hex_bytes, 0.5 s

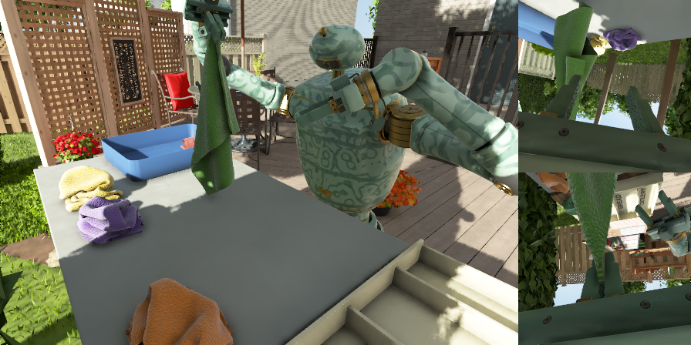R -91 -25 744, 37 57 -73, 84 12 52, 3. L 100 143 649, -86 47 19, -22 -1 -98, 60. Base. Camera 1232, 0 39 92, 100 -1 0

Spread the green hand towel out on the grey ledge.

7E98F481863E7B16CEFFF7FA7938B5A9979C93C7AF800800800
